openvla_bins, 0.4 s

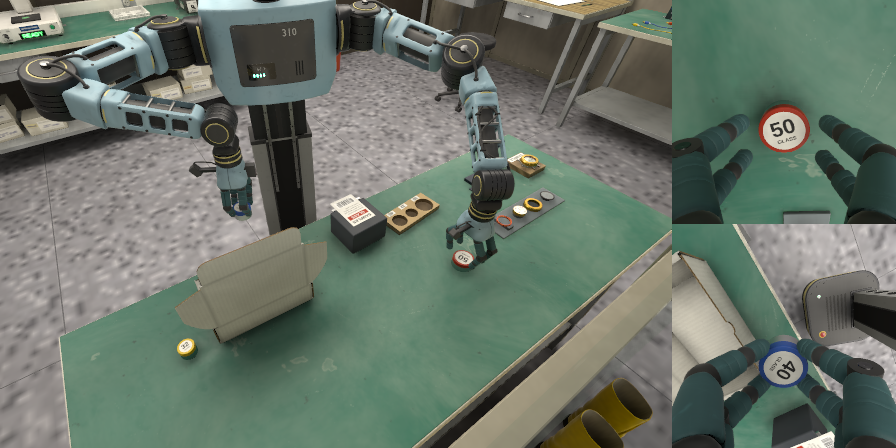R -234 -44 874, 1 71 70, -7 -70 71, 22, tips 19 -19 130, 19 19 131, -19 19 131, -19 -20 131. L 337 72 918, 1 70 71, -53 -60 60, 60, tips 19 38 131, 19 -38 131, -19 -38 131, -19 38 131. Base. Camera 752, -1 -71 -70

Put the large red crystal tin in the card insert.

128 128 128 128 128 128 16 128 128 128 128 128 129 128 128 129 128 128 128 129 137 136 128 128 128 138 128 128 128 128 128 128 128 128 128 128 128 128 128 128 128
